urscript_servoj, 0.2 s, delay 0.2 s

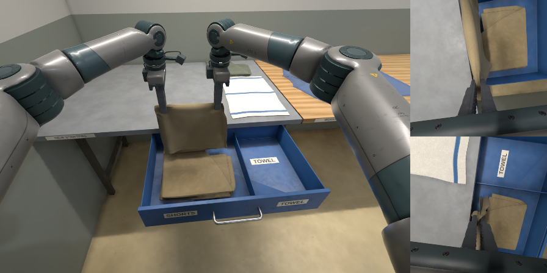R joints 97 19 -91 64 -87 92 -45, 764 -134 906, 5 0 -100, -100 1 -5, 8. L joints 95 12 -86 59 89 -95 -44, 767 75 905, 6 0 -100, -100 2 -6, 10. Torso joints 572. Base. Head -7 41. Camera 141 -10 1305, 74 -9 -66, -12 -99 0
servoj([1.6968, 0.3292, -1.5849, 1.1084, -1.5185, 1.6060, -0.7773]) # right
rq_move(238) # right
servoj([1.6571, 0.2105, -1.4984, 1.0283, 1.5497, -1.6502, -0.7703]) # left
rq_move(235) # left
set_torso([0.572])
set_base([0.000, 0.000, 0.0000])
set_head([-0.1204, 0.7210])

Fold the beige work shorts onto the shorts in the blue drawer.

servoj([1.6908, 0.3971, -1.6088, 1.2953, -1.6549, 1.4698, -0.6530]) # right
rq_move(241) # right
servoj([1.6543, 0.2857, -1.5409, 1.2251, 1.4410, -1.5063, -0.6455]) # left
rq_move(242) # left
set_torso([0.571])
